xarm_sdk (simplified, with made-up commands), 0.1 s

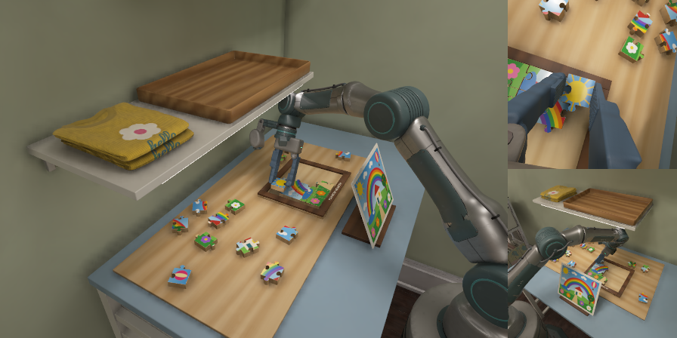R 679 -38 65, -12 47 -88, 96 27 2, 44. Base. Camera 75 653 694, 60 -59 -54, -71 -71 -1
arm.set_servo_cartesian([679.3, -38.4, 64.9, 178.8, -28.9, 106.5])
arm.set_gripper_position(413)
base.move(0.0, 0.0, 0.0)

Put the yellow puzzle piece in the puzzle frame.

arm.set_servo_cartesian([696.9, -40.8, 63.0, 179.9, -28.6, 103.5])
arm.set_gripper_position(321)
